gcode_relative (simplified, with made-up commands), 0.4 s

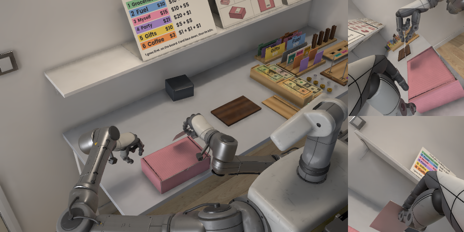R 651 -53 202, 71 -2 -70, 70 -1 71, 0, tips 17 43 133, 18 55 135, 7 48 68, -11 46 60. L 677 166 153, 5 -24 -97, -17 96 -24, 16, tips 15 -28 134, 16 -73 135, 7 -47 81, -11 -43 71. Base. Camera -282 588 1198, 65 -41 -63, -55 -83 -3

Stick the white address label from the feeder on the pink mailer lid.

T1 G91 G1 X-12.6 Y28.4 Z0.0 A-0.1 B0.0 C0.9 S0.0
T2 G91 G1 X0.3 Y0.4 Z-0.3 A0.0 B0.0 C0.0 S16.7
